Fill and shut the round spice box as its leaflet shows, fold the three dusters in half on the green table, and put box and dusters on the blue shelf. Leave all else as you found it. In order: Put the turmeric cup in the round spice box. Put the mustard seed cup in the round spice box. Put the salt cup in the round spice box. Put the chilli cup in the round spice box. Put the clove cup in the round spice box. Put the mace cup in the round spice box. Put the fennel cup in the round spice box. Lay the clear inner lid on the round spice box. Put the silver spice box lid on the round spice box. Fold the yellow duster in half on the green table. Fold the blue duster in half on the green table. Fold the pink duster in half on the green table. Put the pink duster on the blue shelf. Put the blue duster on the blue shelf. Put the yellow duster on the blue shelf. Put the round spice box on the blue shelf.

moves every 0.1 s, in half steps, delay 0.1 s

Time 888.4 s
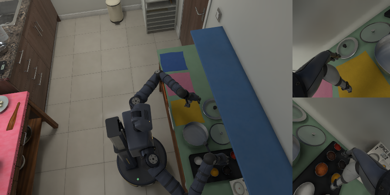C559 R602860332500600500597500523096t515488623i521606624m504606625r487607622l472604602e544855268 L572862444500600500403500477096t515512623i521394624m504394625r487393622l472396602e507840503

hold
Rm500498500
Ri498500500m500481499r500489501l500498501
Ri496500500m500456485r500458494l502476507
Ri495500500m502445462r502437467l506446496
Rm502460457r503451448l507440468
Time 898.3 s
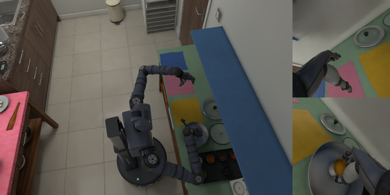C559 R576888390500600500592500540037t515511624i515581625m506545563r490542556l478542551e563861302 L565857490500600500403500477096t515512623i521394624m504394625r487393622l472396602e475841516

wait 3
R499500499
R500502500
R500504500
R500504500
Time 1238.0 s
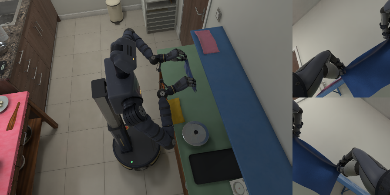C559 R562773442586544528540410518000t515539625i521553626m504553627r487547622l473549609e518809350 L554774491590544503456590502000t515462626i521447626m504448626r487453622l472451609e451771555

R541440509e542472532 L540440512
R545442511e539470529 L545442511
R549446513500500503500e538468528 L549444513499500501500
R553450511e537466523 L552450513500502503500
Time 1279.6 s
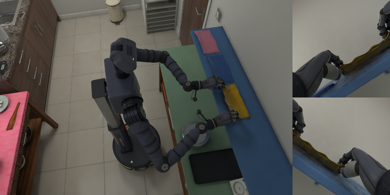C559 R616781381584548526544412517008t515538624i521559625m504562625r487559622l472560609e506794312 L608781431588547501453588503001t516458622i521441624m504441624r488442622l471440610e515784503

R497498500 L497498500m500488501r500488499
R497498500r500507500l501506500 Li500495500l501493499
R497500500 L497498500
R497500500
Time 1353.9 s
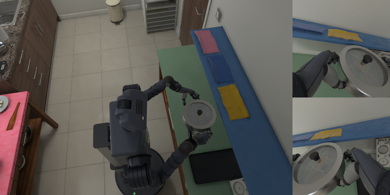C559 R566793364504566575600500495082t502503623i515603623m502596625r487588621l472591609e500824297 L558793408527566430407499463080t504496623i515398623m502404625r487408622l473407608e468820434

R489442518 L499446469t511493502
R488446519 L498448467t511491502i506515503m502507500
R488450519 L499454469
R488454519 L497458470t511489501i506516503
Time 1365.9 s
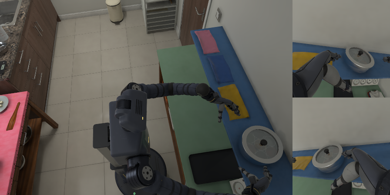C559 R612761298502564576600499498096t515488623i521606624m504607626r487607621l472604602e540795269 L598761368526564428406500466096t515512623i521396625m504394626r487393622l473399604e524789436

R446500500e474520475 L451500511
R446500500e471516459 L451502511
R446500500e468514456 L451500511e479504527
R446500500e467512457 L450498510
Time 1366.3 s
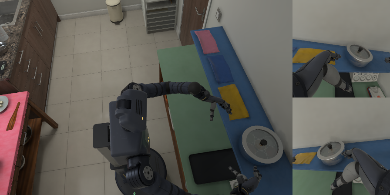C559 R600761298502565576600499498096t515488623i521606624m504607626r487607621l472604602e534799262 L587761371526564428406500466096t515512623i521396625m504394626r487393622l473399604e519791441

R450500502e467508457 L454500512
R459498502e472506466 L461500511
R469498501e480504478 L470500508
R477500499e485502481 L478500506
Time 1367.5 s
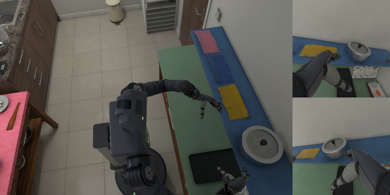C559 R589761299501564576600500498096t515488623i521606624m504607626r487607621l472604602e526801253 L577761374525564428406500467096t515512623i521396625m504394626r487393622l473399604e515792445

hold
hold
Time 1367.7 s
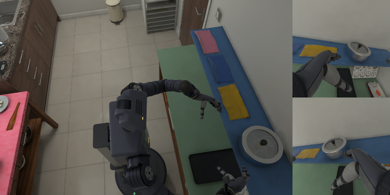C559 R589761298501564576600500498096t515488623i521606624m504607626r487607621l472604602e526801253 L577761374525564428406500467096t515512623i521396625m504394626r487393622l473399604e515792445

hold
hold
hold
hold
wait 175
done
